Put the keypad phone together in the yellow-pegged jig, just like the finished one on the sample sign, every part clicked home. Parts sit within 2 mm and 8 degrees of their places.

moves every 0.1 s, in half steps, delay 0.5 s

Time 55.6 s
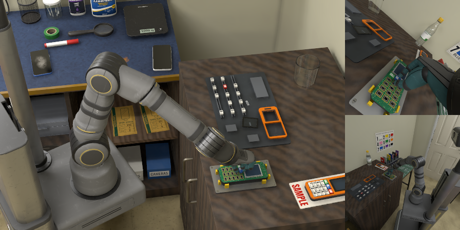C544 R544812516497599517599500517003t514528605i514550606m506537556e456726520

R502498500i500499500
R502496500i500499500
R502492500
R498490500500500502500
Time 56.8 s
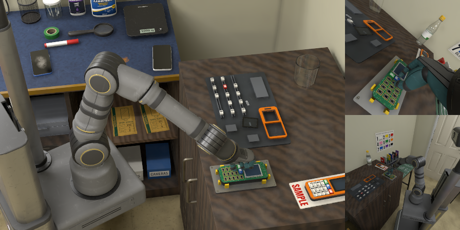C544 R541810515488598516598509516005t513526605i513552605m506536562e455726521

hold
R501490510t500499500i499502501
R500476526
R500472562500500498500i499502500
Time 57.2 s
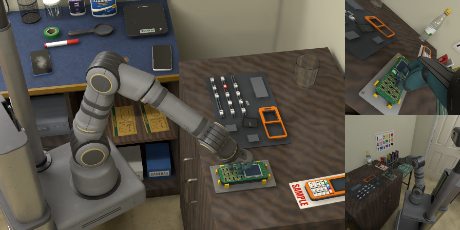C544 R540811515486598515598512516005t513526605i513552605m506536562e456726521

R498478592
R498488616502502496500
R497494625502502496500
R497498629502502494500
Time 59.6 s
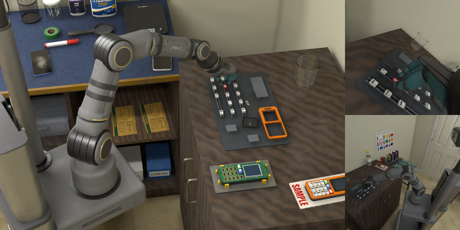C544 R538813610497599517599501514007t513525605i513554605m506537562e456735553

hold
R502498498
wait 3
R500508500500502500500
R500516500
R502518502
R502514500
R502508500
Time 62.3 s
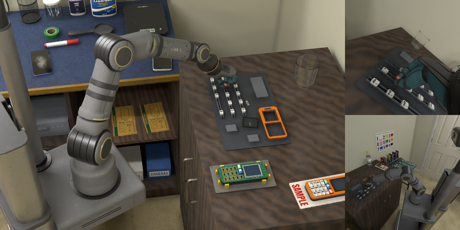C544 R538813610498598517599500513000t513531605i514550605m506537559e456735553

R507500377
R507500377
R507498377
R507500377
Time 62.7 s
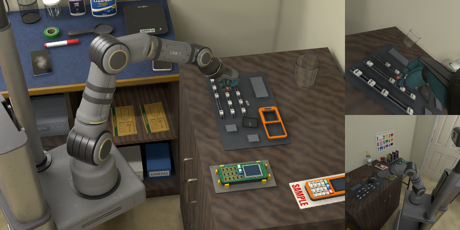C544 R539808593498598517599500513000t513531605i514550605m506537557e454728541

R507500377
R507500377
R507500377
R507500377
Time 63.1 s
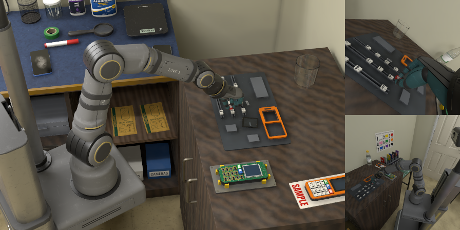C544 R540808574498598518599500513000t513531605i514550605m506537557e452726532

R507500377
R507502377
R508502381
R508504391
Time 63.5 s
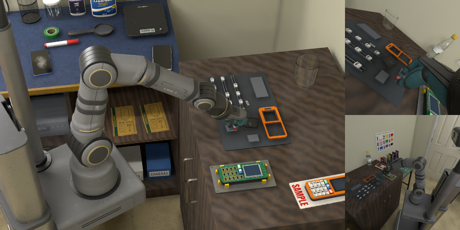C544 R542808549498598518599500513000t513531605i514550605m506537557e449724523

R506512417
R504516444
R502514472
hold
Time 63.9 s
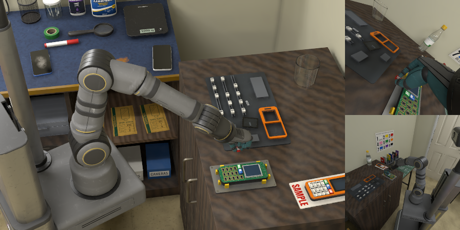C544 R543808526498598518599500513000t513531605i514550605m506537557e451725521

hold
hold
hold
hold
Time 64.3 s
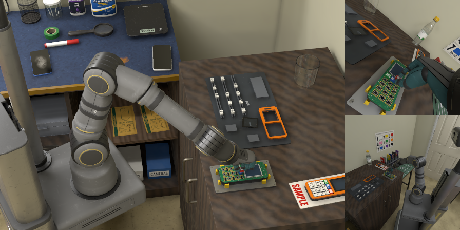C544 R544810513497598517599500513000t513531605i514550605m506537557e455725520

hold
R500500502
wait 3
R502502500
R502506500
R502508500
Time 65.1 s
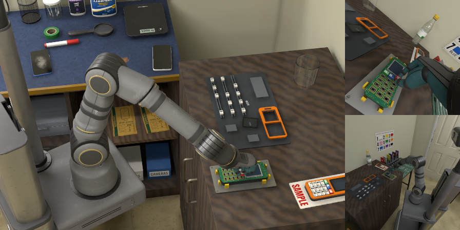C544 R544810511498598517599500513000t513531605i514550605m506537557e456726520

R500508500
hold
Rt500504499i500496499m500500499
Rt500501500i500499500m500500499
R502500500t500499500i500501500m500500501
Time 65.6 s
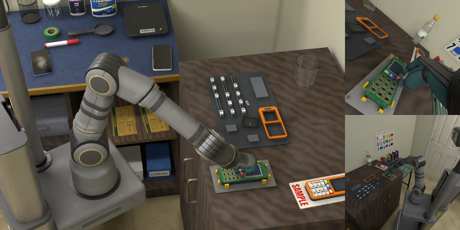C544 R544811512497599517599500513000t513531605i514550605m506537557e456726520

Rt500499500i500501500m500500501
Rt500498500i500502500
Rt500498500i500502500
hold
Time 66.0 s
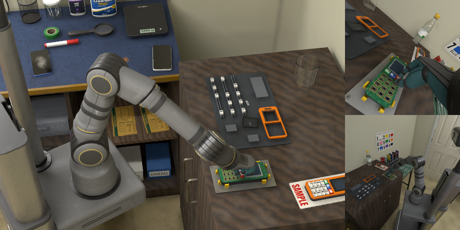C544 R544812512498598517599500513000t513531605i513550605m506537557e456726520

Rt500498500m500500502
Rm500499503
R500498500
R500496500m499500502
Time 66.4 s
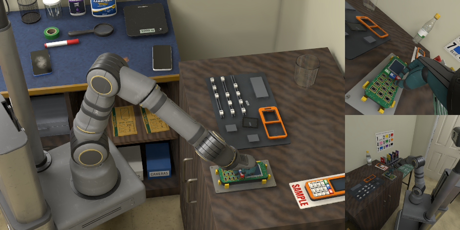C544 R544812512497598517599500513002t513529605i513551606m506537558e456726520

R500492500
R500490500500498502500m500501502
R492490499499496512500
R486494497498496522500m500500501
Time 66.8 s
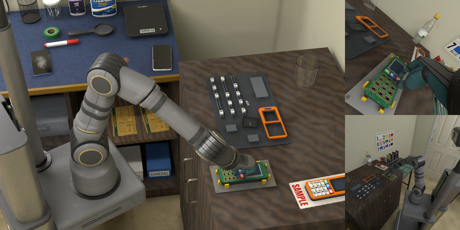C544 R544812511497598517599500513005t513527605i513553606m506536560e456726520

R486500497497496520500
R492506499497498512500
R498508498
R500508500
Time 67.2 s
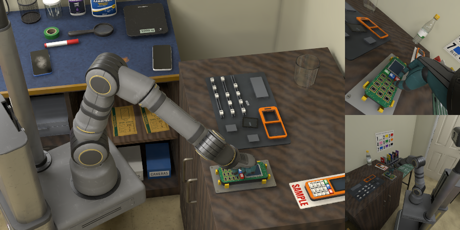C544 R543810511495598517599502514005t513527605i513553606m505537562e456726520

R502508500i499500500
Ri499500500
hold
hold
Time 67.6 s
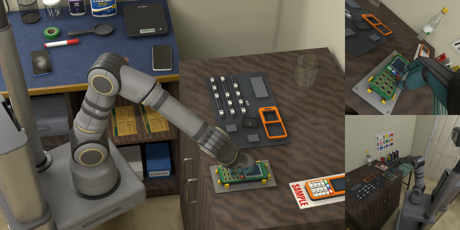C544 R541811511486598515598511516005t513527605i513553606m505536562e457726520

R499490508t500498499i499502500
R496478522498500500500i499503500
R494472555494500498500t500499500
R490478585490500497500i500501500
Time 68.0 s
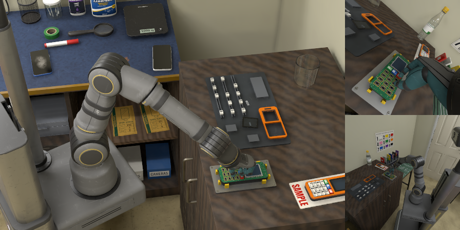C544 R541811511486598515598511516005t513527605i513551605m505536562e457726520

R488488609486500495500
R486494619485500493500
R487498623485500493500
R487498623485500493500
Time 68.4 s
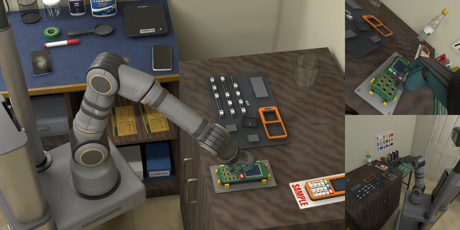C544 R540808515486598514598511516007t512525604i513554605m505536562e454725520

R487500623486500495500
R486500621486500495500
R486500621486500495500
R486500621485500493500
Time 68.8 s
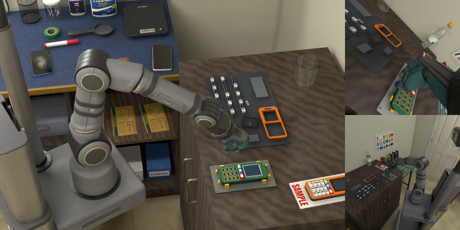C544 R538807535490599505598509515007t512525605i513554605m505536562e447724521

R487498623485500493500
R487500623485500493500
R486500621485500493500
R486500621485500493500
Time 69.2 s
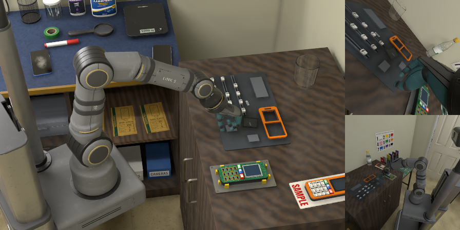C544 R536807554493600496599508514007t512525605i513554605m505536562e447724524

R486500621485500493500e520532579
R486500621486500495500
R484502621486500495500
R484504619486498495500
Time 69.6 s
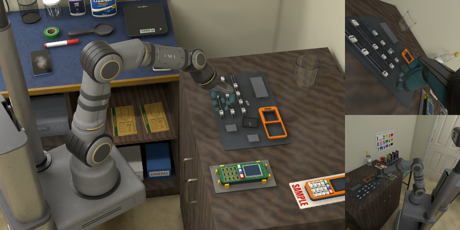C544 R533807576497599487599505514007t512525605i513554605m505536562e451726532

R486512613485498493500
R489520601487500493500
R493530571490500495500
R497536536
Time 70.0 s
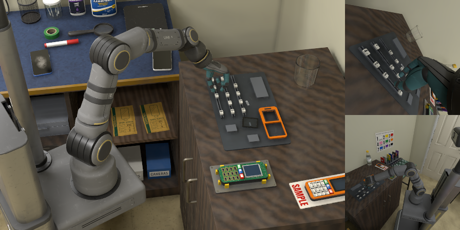C544 R530807601501597476599503513007t512525605i513554605m505536562e456733550

R501526510
hold
R502502500500500500500
hold
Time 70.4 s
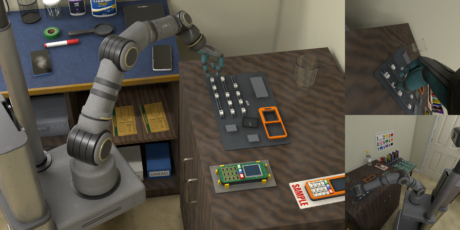C544 R528809618504595468599500513007t512525605i513554605m505536562e459742561

hold
R500506496500496500500
R499514492500494500500
R501516490500494500500
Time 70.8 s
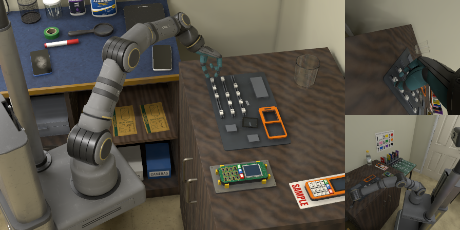C544 R528813621505594467599500514007t512525605i513554605m505536562e460747566

R501514492
hold
R502504498
hold
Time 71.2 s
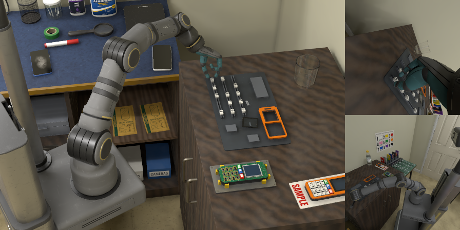C544 R528814621505594466599500515007t512525605i513554605m505536562e460748566

Rt500503500i500498500
Rt500506500i500496500
Ri500496500
Rt500505500i500496500
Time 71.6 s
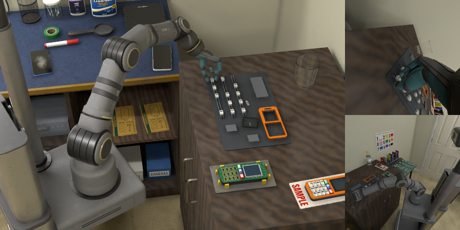C544 R528816620506594466599500517007t512525605i513554605m505536562e459747566

Rt500504500
Rt501504499i501496499m500500499
R500498498t501505498i501495498m500500497
R500486498t501507498i501493498
R502470494m500500497
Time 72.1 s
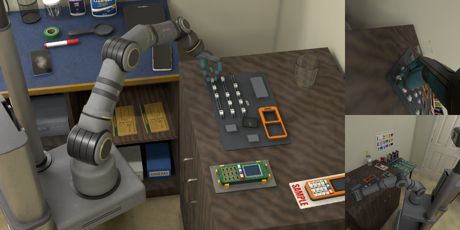C544 R528817620506594466599500516001t512529605i513551605m505536562e460747566

R504458470m500500497
R508456437
R509466405
R512478387500502500500
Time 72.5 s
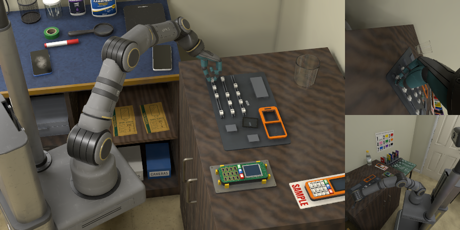C544 R528816620506594466599500516000t513531605i513550605m505537560e459747566

R512490379
R511496377
R513498375
R513500375
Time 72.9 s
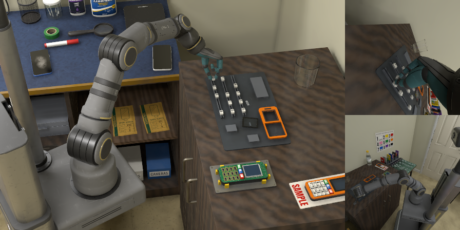C544 R529809611506594467599500517000t513531605i513550606m505537557e457739559

R511500375
R511500375498502500500
R511498375
R513500377
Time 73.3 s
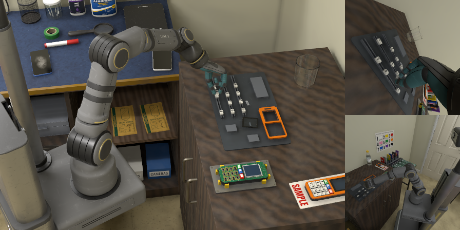C544 R531808589506594467599499516000t513531605i513550606m505537557e453730545

R513500377500502502500
R513500375
R511500375500502500500
R511500377
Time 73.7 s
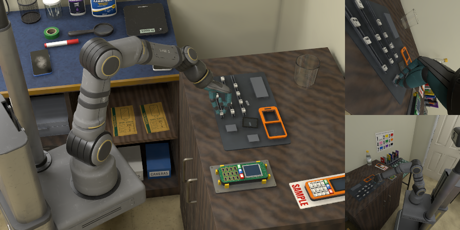C544 R533808566506594466599499516000t513531605i513550606m505537557e449726533

R512502383
R510504391
R508510415
R506514443
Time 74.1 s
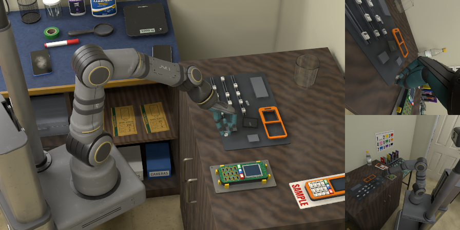C544 R535808543505594466599500515000t513531605i513550606m505537557e445724524

R504512472
R503506490498502500500
hold
hold
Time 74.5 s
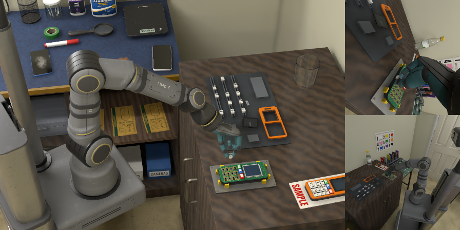C544 R536808525505594467599500515000t513531605i513550606m505537557e443724520

hold
R502504500500502500500
R502508502
R502512502500504500500
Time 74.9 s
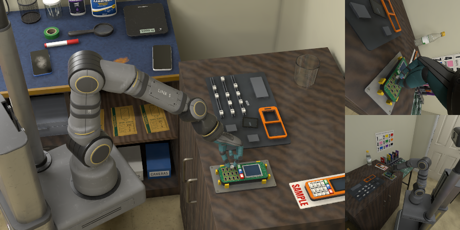C544 R537810520505594466599500514000t513531605i513550606m505537557e443724519

R500510502
R500506500
Rt500505499i501496499m500500499
Rt500502500i500498500m500500499
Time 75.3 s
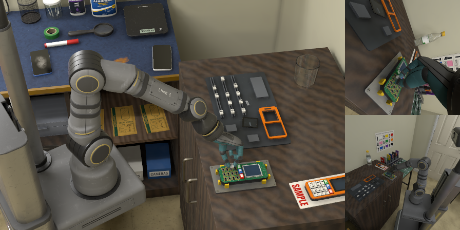C544 R537811520505594466599500513000t513531605i513550606m505537557e444724520

Rt500499500i500501500m500500501
Rt500499500i500501500m500500501
Rt500498499i500502499
Rt500497500i499503500
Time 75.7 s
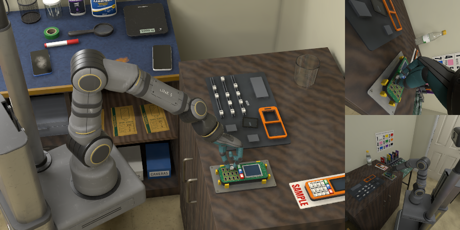C544 R537812520504594466599500512000t513531605i513550606m505537557e445724521

Rt500497500
hold
Ri500503500
hold
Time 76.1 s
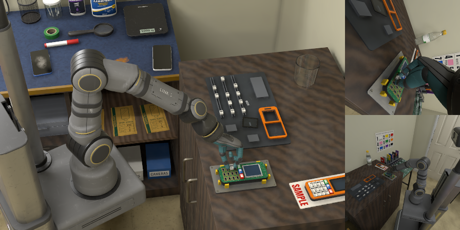C544 R537812520504594466599500512002t512529605i513551606m505537558e445724521

Ri500504500
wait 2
Ri499504501
R502498500
R502490500i499504501
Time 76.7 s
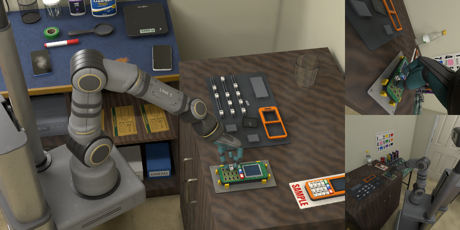C544 R537812520505594466599500512006t512527605i513553605m505537558e445724521

R502484500500502502500
R494486496499504512500
R484492495498504524500t500499500i500498500m500500502
R484500497498504522500i500496500m500499503
R492504499t500500499
R500508500500500504500m500500502
R502508500m500500502
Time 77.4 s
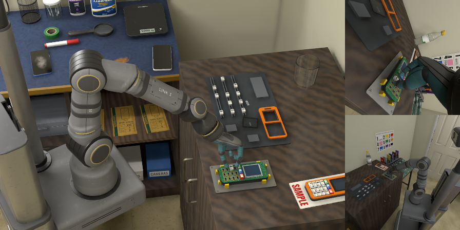C544 R537810520504594466599500511007t512527605i512557606m505537558e444724520

R500508500i500499499
R500506500m500501501
hold
hold
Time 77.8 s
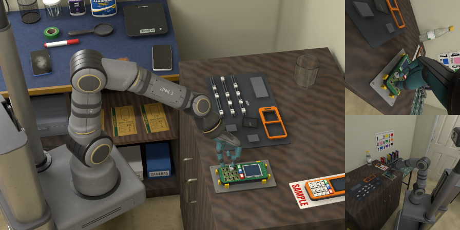C544 R534810519493593464599511509006t512526605i513554606m505536560e445724520

hold
R501488510502500500500t500498500i500501500
R502476526504500500500
R506470558510500499500
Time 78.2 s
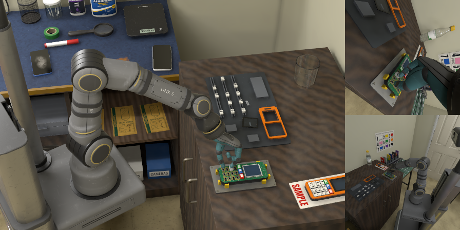C544 R534811519493593465599511510005t512527604i513553605m505537562e445724521

R508478588516500499500
R510488610520500499500
R508496618522500498500
R508498622524500498500
R508500622524498496500
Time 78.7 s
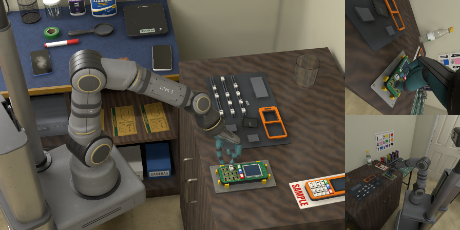C544 R534808522493594466599511510007t512525604i513553605m505537562e444724520

R510500622524498496500
R510500622524498496500
R510498622526500498500
R510500622524500498500
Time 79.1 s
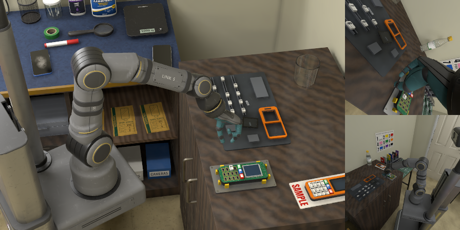C544 R536806542494597478599509511008t512525604i513553605m505537562e446724523

R508500622524500498500
R508504620524498498500
R510510614524498496500
R509520602522498496500
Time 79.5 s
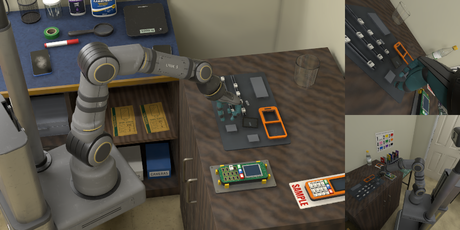C544 R537806565496600492599505513008t512525604i513553605m505537562e450725530

R507532572518500499500
R503538536512500499500
R501528510
R500514500
